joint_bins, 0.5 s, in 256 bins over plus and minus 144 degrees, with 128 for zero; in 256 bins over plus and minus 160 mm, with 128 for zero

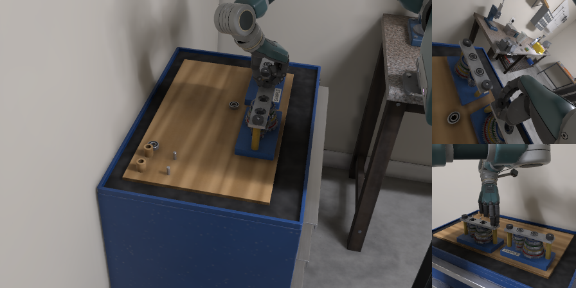R joints 90 42 -104 102 103 -112 -155, 422 -202 128, -2 -3 -100, -81 -58 3, 22, tips 15 28 124, 24 65 125, 6 65 125, -10 40 66, -22 40 59. Torso joints 862. Base. Camera 334 950 831, 14 -77 -62, -98 -21 3

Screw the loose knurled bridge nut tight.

124 134 133 122 141 136 154 12 129 137 126 127 125 127 128 125 127 128 128 126 129 128 126 128 128 128 128
